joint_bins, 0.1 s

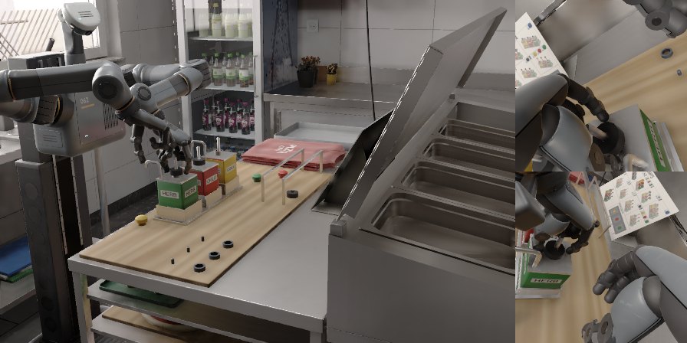R joints 82 100 -68 115 123 -61 -23, 528 -279 234, -2 -2 -100, 58 81 -3, 36, tips 17 21 124, 26 73 125, 6 73 125, -13 40 66. L joints 97 22 -81 103 63 -98 116, 507 -139 159, 0 1 -100, -96 -27 0, 27, tips 17 -17 124, 26 -76 125, 6 -44 74, -13 -40 66. Torso joints 635. Base. Camera 1389 -1451 649, -41 86 -31, 90 43 -2

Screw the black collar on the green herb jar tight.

128 128 128 128 128 128 128 97 128 128 128 128 128 128 128 128 128 128 128 128 128 128 128 129 128 128 128 60 128 124 128 128 131 128 128 128 128 128 128 128 128 128 128 128
